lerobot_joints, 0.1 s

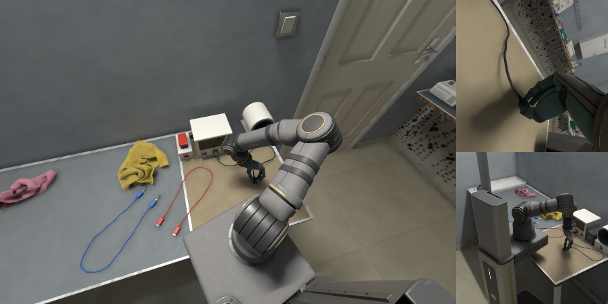R joints 76 64 58 125 97 -91 -30, 265 -171 53, -29 15 -95, -46 -89 0, 12, tips 13 26 104, 18 51 106, 4 50 105. Torso joints 569. Base. Head -30 54. Camera 2 121 771, 51 -29 -81, -50 -86 0
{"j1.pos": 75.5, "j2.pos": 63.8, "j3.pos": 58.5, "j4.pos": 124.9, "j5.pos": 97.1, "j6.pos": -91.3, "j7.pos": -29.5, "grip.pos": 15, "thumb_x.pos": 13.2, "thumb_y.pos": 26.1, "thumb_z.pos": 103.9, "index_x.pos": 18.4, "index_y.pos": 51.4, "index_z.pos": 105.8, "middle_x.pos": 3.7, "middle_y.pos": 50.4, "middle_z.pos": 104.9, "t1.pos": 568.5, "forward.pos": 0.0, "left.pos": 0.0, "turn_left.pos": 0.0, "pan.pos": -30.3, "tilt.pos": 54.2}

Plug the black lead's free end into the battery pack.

{"j1.pos": 75.5, "j2.pos": 63.8, "j3.pos": 58.5, "j4.pos": 124.9, "j5.pos": 97.1, "j6.pos": -91.3, "j7.pos": -29.5, "grip.pos": 0, "thumb_x.pos": 15.1, "thumb_y.pos": 37.5, "thumb_z.pos": 100.2, "index_x.pos": 16.7, "index_y.pos": 42.0, "index_z.pos": 102.6, "middle_x.pos": 3.7, "middle_y.pos": 50.1, "middle_z.pos": 105.2, "t1.pos": 568.5, "forward.pos": 0.0, "left.pos": -0.1, "turn_left.pos": 0.0, "pan.pos": -30.1, "tilt.pos": 54.2}
